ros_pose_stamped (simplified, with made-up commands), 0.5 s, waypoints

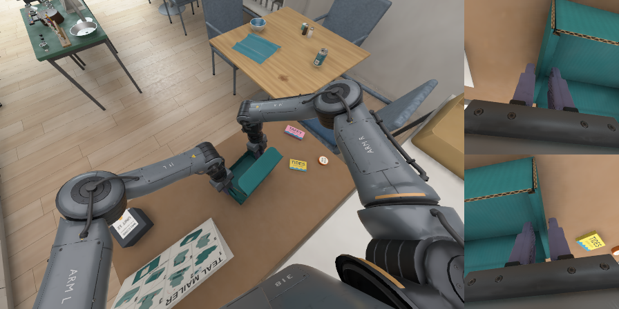R 453 -296 75, -35 -14 -93, 38 -92 -1, 23. L 362 -76 73, -35 -14 -93, 38 -93 0, 23. Base. Camera 214 -26 807, 38 -18 -91, -42 -91 0
right_pose: {position: {x: 0.4530, y: -0.2964, z: 0.0747}, orientation: {x: 0.963, y: 0.193, z: -0.187, w: 0.033}}
right_gripper: {position: 0.0232}
left_pose: {position: {x: 0.3615, y: -0.0764, z: 0.0733}, orientation: {x: 0.963, y: 0.189, z: -0.188, w: 0.038}}
left_gripper: {position: 0.0230}
base: {forward: 0.0000, left: 0.0000, turn_left: 0.000}

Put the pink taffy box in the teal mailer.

right_pose: {position: {x: 0.4782, y: -0.3227, z: 0.1265}, orientation: {x: 0.990, y: 0.025, z: -0.131, w: 0.045}}
right_gripper: {position: 0.0669}
left_pose: {position: {x: 0.3827, y: -0.0087, z: 0.1313}, orientation: {x: 0.975, y: 0.193, z: -0.107, w: 0.023}}
base: {forward: -0.0002, left: -0.0001, turn_left: 0.000}
